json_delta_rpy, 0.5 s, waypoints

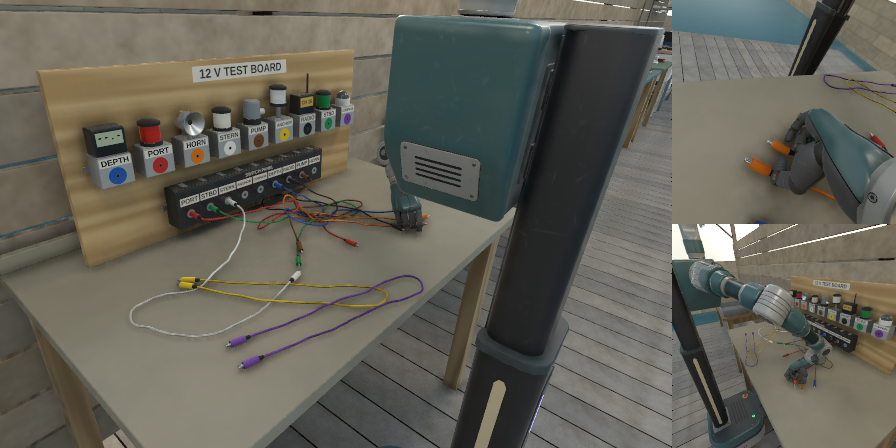R 300 -435 -3, -21 -20 -96, -66 75 -1, 14, tips 17 26 106, 17 68 108, 7 44 74, -10 40 66, -22 39 60. Base. Camera -169 574 557, 53 -71 -46, -78 -62 5

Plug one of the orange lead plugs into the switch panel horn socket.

{"arm": {"position": {"x": -0.9, "y": -1.1, "z": -2.8}, "rotation": {"roll": 0.2, "pitch": 0.2, "yaw": 0.0}, "grip": 0.06, "thumb": {"thumb_x": 0.0, "thumb_y": 4.3, "thumb_z": 0.1}, "index": {"index_x": 0.2, "index_y": -8.4, "index_z": 0.1}, "middle": {"middle_x": 0.0, "middle_y": 0.1, "middle_z": -0.2}, "ring": {"ring_x": 0.0, "ring_y": 0.0, "ring_z": -0.1}, "little": {"little_x": 0.2, "little_y": -0.1, "little_z": 0.0}}, "base": {"forward": 0.2, "left": 0.0, "turn_left": 0.0}}
